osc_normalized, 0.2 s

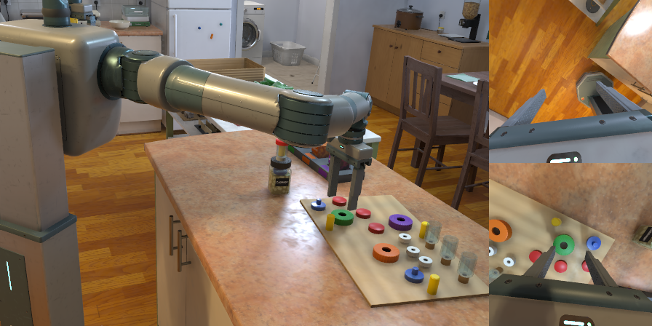R 317 -690 62, 0 0 -100, 60 80 0, 76. L 457 311 306, 0 0 -100, 0 -100 0, 128. Base. Camera -928 -935 668, 85 36 -39, 41 -91 5

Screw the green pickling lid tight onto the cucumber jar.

[-0.049, -0.022, -0.031, 0.001, 0.002, 0.012, -0.19, 0.000, 0.000, 0.000, 0.000, 0.000, 0.000, -1.00, 0.000, 0.000, 0.000]
